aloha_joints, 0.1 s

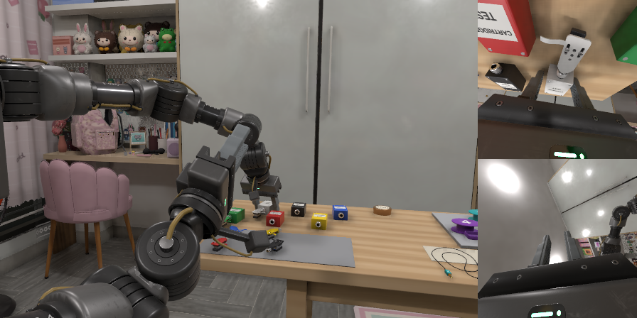R joints 62 4 -96 82 47 14 -1, 544 181 287, 22 77 60, -20 63 -75, 27. L joints 91 67 -117 61 -57 -17 162, 489 787 17, 13 51 -85, -97 24 0, 53. Torso joints 638. Camera 674 -374 348, -23 96 -15, 97 23 0
[1.584, 1.176, -2.040, 1.063, -0.997, -0.303, 2.827, 0.48, 1.088, 0.070, -1.681, 1.425, 0.820, 0.236, -0.014, 0.25, 0.638]

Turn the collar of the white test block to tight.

[1.626, 1.200, -2.026, 1.125, -1.050, -0.339, 2.845, 0.48, 1.088, 0.071, -1.681, 1.428, 0.821, 0.235, -0.015, 0.25, 0.638]
